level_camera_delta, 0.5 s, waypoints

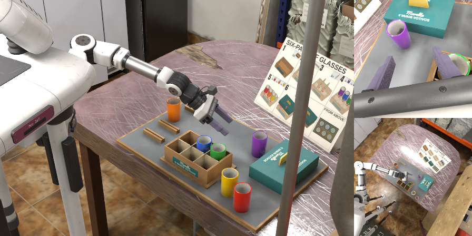R 162 1024 1438, 75 63 -20, -26 0 -97, 68. Base. Camera 1175, -1 57 82, 100 1 0

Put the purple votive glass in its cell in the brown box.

R588512515500501498500 B500500500
